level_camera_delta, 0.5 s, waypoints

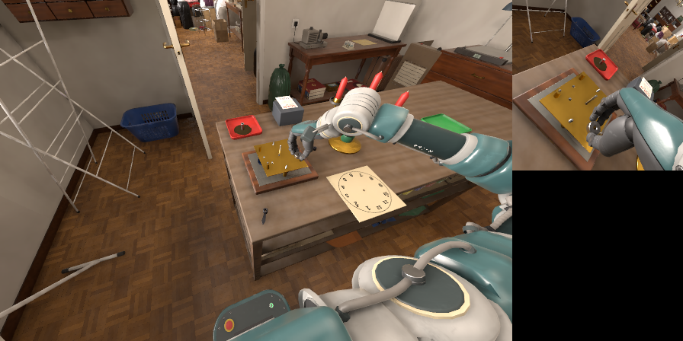R 133 384 392, 0 100 0, -52 0 86, 18, tips 15 28 124, 23 61 125, 6 61 125, -10 43 56, -22 42 51. Base. Head -20 50. Camera 1356, 0 77 64, 100 0 0

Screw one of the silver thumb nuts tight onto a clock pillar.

R469520490500487500485t500512497i499495498m500494498r499500500l501500500 B500500500
